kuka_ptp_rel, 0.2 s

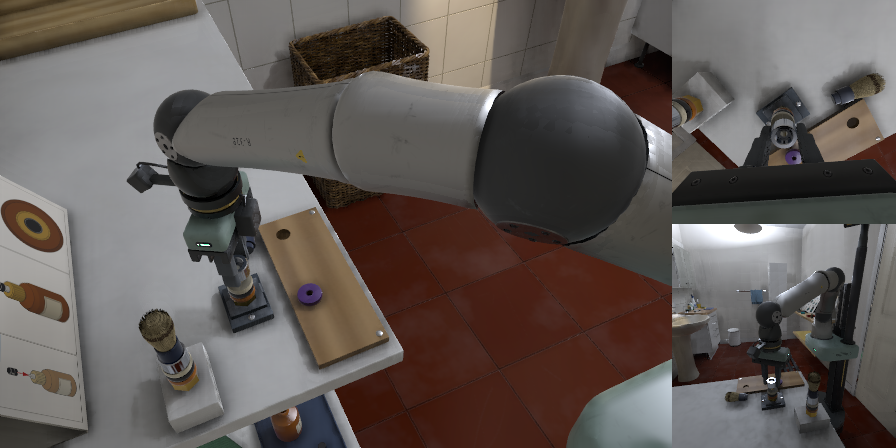R joints -71 54 -42 70 -144 -68 -31, 462 485 86, 0 0 -100, 86 -51 0, 32. Torso joints 506. Camera -20 505 636, 65 -22 -73, -39 -92 -6

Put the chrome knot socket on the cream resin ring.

PTP_REL {A1 0.14, A2 0.24, A3 0.11, A4 -0.57, A5 -0.19, A6 -0.44, A7 -0.15}
GRIP(0.0)
